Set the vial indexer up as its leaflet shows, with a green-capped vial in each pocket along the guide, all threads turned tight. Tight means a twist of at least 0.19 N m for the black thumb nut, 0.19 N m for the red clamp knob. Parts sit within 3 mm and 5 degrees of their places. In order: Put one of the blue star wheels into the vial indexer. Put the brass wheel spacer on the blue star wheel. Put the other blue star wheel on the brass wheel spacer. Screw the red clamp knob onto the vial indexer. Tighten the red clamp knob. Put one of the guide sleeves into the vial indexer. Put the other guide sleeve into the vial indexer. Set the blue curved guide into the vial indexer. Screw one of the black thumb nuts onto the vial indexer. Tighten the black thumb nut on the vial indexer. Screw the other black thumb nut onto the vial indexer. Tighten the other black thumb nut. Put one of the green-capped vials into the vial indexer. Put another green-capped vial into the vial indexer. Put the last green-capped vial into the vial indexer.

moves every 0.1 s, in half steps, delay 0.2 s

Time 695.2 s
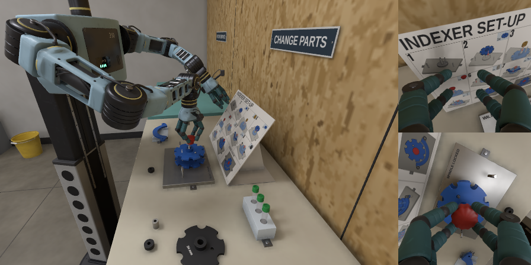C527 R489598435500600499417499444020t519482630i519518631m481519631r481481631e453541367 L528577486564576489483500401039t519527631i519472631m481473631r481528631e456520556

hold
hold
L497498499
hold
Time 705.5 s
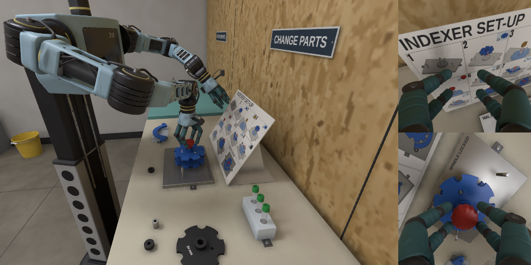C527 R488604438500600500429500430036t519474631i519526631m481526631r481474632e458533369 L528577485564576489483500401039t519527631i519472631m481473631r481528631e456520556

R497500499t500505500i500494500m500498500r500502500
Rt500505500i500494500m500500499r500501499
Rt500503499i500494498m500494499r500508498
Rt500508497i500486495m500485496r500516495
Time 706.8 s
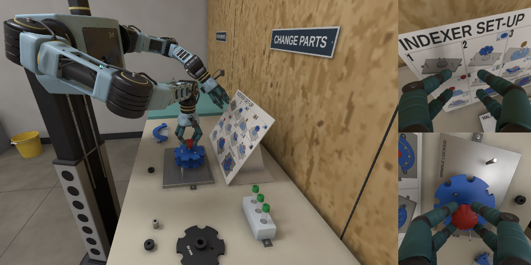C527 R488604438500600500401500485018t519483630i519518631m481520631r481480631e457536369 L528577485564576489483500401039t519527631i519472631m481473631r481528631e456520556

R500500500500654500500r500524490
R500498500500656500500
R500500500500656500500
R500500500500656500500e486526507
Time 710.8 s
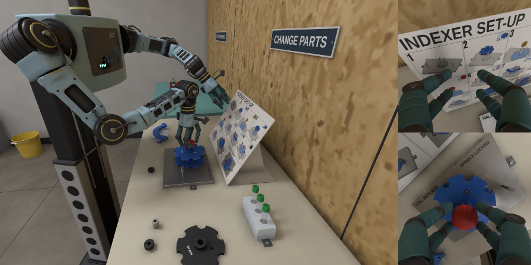C527 R488605438500600500449500414036t519474631i519526631m481527631r481473631e430567391 L528577485564576489483500401039t519527631i519472631m481473631r481528631e456520556

R497498499500440500500i500499500
R499498498499402498500
R499500498500374500500
R498498496500358500500
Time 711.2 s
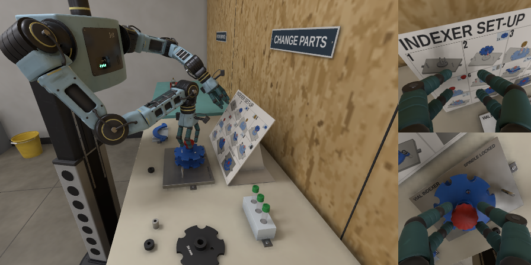C527 R488605438500600500471500404037t518473631i519527631m481527631r481473631e432566388 L528577485564576489483500401039t519527631i519472631m481473631r481528631e456520556

R498498496501350502500e539470455
R498498496501348502500
R498498496501346502500
R498500496503344501500
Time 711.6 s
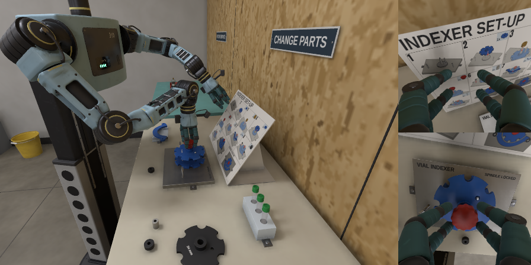C527 R488605438500600499546499411037t518473631i519527631m481527631r481473631e437562381 L528577485564576489483500401039t519527631i519472631m481473631r481528631e456520556

R496500497503344501500
R496498497503344501500e535462468
R497498499500346500500
R498498496500346500500
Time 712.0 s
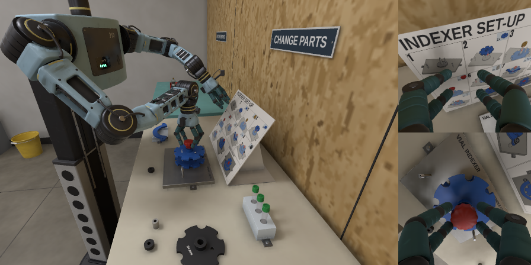C527 R488605438501600500593499463037t518474631i519527631m481527631r481473631e441559377 L528577485564576489483500401039t519527631i519472631m481473631r481528631e456520556

R499498498500346500500
R499498498501344502500
R498498496501344502500
R498500496501344502500
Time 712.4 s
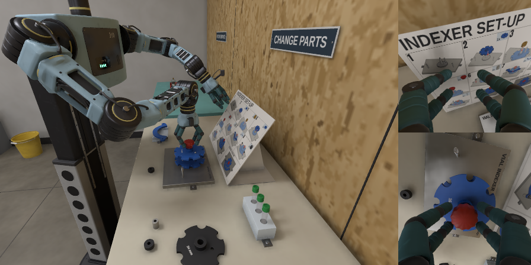C527 R488605438501600500585499552037t518473631i519527631m481527631r481473631e447552373 L528577485564576489483500401039t519527631i519472631m481473631r481528631e456520556

R498500496500344500500
R499500498500344500500
R497498499500344500500e525460492
R497498499500344500500
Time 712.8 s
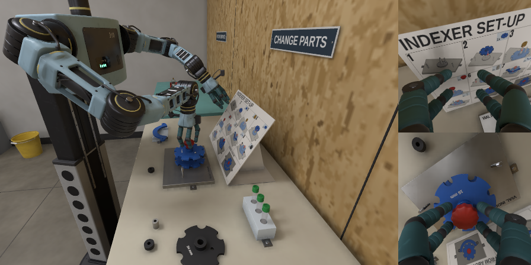C527 R488605438501600500519500598037t518473631i519527631m481527631r481473631e451547371 L528577485564576489483500401039t519527631i519472631m481473631r481528631e456520556

R497498499500344500500
R499498498500346500500
R498498496500346500500
R498498496500344500500
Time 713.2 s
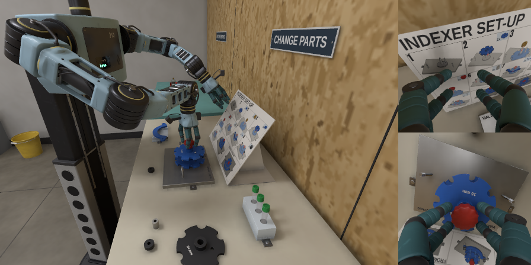C527 R488605438500600500441500581037t518473631i519527631m481527631r481473631e454541369 L528577485564576489483500401039t519527631i519472631m481473631r481528631e456520556

R496498497500344500500
R497498499500344500500
R497498499500344500500
R497498499500346500500
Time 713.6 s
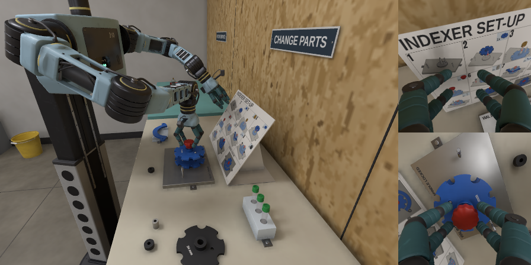C527 R488605438500600500402500522037t518473631i519527631m481527631r481473631e455538369 L528577485564576489483500401039t519527631i519472631m481473631r481528631e456520556

R499498498500350500500e513472502
R497498499500366500500
R498498496500390500500t500505500i500495500m500495500r500506500
R496498497500426500500
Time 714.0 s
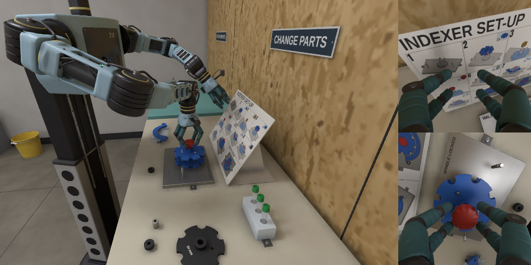C527 R488605438500600500417500445037t518473631i519527631m481527631r481473631e457534369 L528577485564576489483500401039t519527631i519472631m481473631r481528631e456520556

Rt500505500r500506500
Rt500505500i500495500m500495500r500506500
R497500499t500505500i500495500m500495500r500501500
Rt500501500m500498500
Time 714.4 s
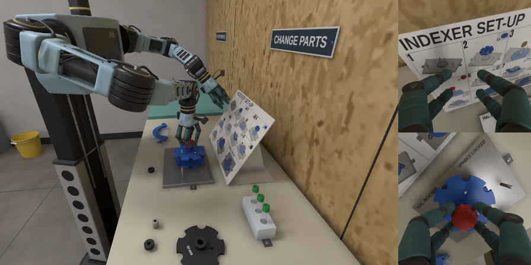C527 R488604438500600500445500417027t518478631i519522631m481523631r481478632e458531369 L528577485564576489483500401039t519527631i519472631m481473631r481528631e456520556

Rt500502500i500499500r500504499
Rt500507498i500491497m500490497r500513496
Rt500513495i500483493m500481493r500522492
Rt500516493i500477490m500476490r500525489
R496500497502504499500r500524490
R496498497502528499500t500513495
R496498497500560500500
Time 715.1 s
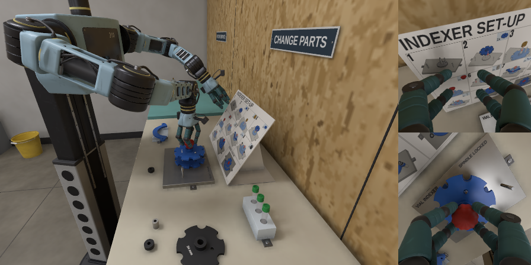C527 R488605438500600500446500416019t519483630i519519630m481520631r481481631e458531369 L528577485564576489483500401039t519527631i519472631m481473631r481528631e456520556

R496500497500596500500
R496500497500624500500e494516501
R497500499500642500500
R497500499500652500500
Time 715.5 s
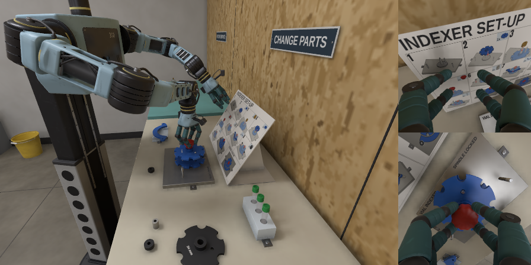C527 R488605438500600500422500437018t519483630i519518630m481520631r481481631e458533369 L529577485564576489483500401039t519527631i519472631m481473631r481528631e456520556

R499500498500654500500
R499500498500656500500
R499500498500656500500
R499500498500656500500
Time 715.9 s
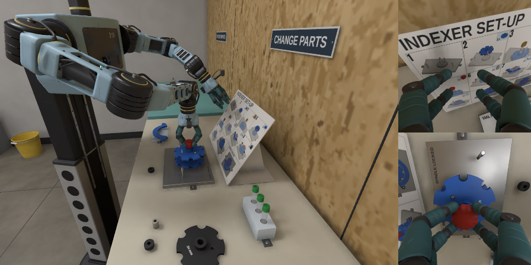C527 R488605438500600500401500511018t519483630i519518630m481520631r481481631e456537369 L528577485564576489483500401039t519527631i519472631m481473631r481528631e456520556

R499500498500656500500
R499500498500656500500e488526506
R499500498500656500500
R499500498500656500500
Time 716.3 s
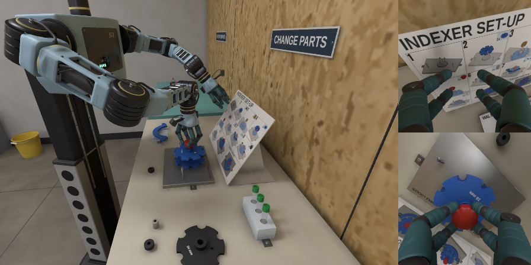C527 R488605438500600500432500574019t519483630i519518630m481520631r481481631e454541369 L528577485564576489483500401039t519527631i519472631m481473631r481528631e456520556

R499500498500656500500
R499500498500656500500
R499500498500656500500
R499500498500656500500
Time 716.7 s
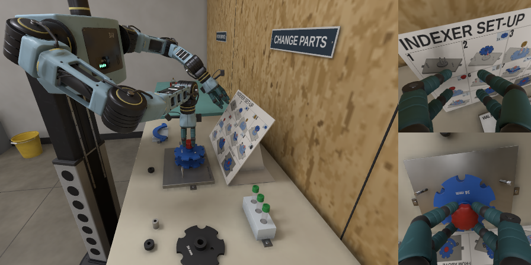C527 R488605438500600500508500600019t519483630i519518630m481520631r481481631e451545370 L528577485564576489483500401039t519527631i519472631m481473631r481528631e456520556

R501500497500656500500
R501500497500656500500
R501500497500656500500e476530519
R500500496500656500500
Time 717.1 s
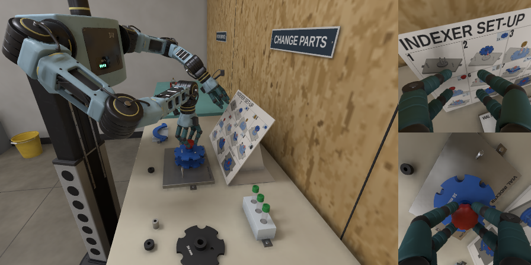C527 R488605438500600500579500562018t519483630i519518630m481520631r481481631e448551372 L528577485564576489483500401039t519527631i519472631m481473631r481528631e456520556

R498500496500656500500
R498500496500656500500
R498500496500656500500
R498500496499656498500
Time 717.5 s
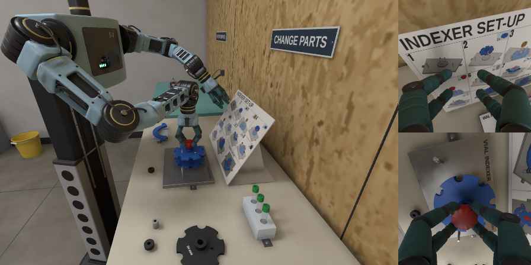C527 R488605438500600500599500484018t519483630i519518630m481519630r481481631e444556375 L528577486564576489483500401039t519527631i519472631m481473631r481528631e456520556

R498500496499656498500e468530535
R498500496499656498500t499512496i501479491m501478491r501523490
R498500496500656500500i501479491m501478491r501523490
R498500496500652500500i501479491m501478491r501523490
